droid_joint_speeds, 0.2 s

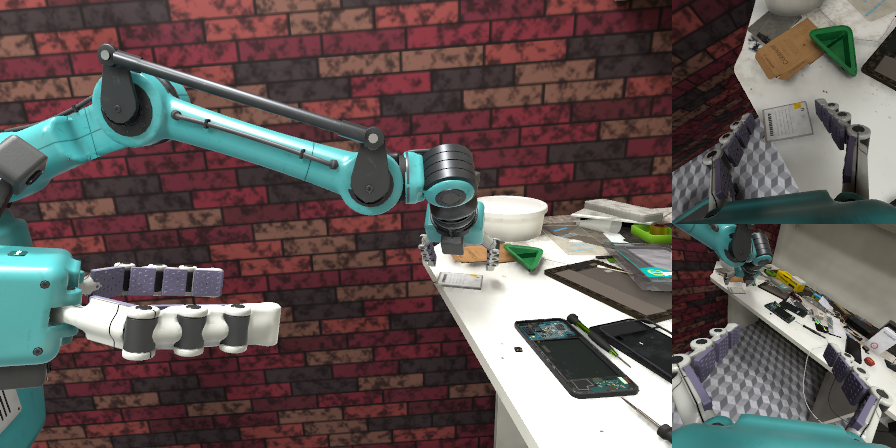R joints 22 19 160 69 52 95, 550 -188 198, 84 45 -29, 50 -85 14, 116. L joints -8 74 110 -42 80 79, 837 233 43, 26 63 -73, 92 -38 0, 88. Torso joints 59. Camera 624 -467 332, -1 96 -28, 100 -1 -7

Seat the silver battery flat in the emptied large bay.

[0.00, 0.00, 0.00, 0.00, 0.00, 0.00, 0.00, 0.01, 0.06, 0.08, 0.00, -0.01, -0.01, 0.24, 0.000]
